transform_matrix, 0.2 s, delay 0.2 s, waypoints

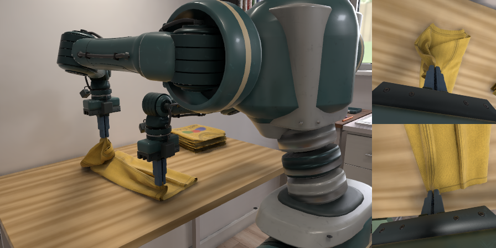R 305 137 853, 0 1 -100, 13 -99 -1, 3. L 604 150 928, 1 1 -100, 4 -100 -1, 3. Base. Camera -305 561 1186, 74 -63 -23, -65 -76 -2
right matrix: 0.992 0.126 0.001 0.305 0.126 -0.992 0.009 0.137 0.002 -0.009 -1.000 0.853; gripper: 0.003
left matrix: 0.999 0.036 0.007 0.604 0.036 -0.999 0.008 0.150 0.008 -0.008 -1.000 0.928; gripper: 0.003
base: 0.000 0.000 0.000

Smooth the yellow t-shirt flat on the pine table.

right matrix: 0.992 0.126 -0.005 0.304 0.126 -0.992 0.005 0.158 -0.004 -0.005 -1.000 0.858; gripper: 0.005
left matrix: 0.996 0.088 0.007 0.601 0.088 -0.996 0.008 0.192 0.008 -0.008 -1.000 0.948; gripper: 0.004
